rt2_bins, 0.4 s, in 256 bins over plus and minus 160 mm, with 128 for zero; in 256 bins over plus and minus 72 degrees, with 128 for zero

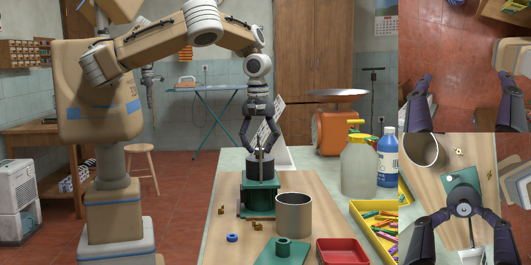R 445 -287 199, 0 0 -100, -85 53 0, 32, tips 0 -24 145, 0 24 146. L 166 714 231, 0 0 -100, 0 -100 0, 126, tips 0 75 146, 0 -74 147. Base. Camera 117 -1365 470, 14 97 -19, 99 -15 -5

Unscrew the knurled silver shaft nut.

0 128 128 128 128 128 54 209 128 131 128 128 124 128 128 128 128 128 128 128 0 128 128 128 128 128 128 128 128 128
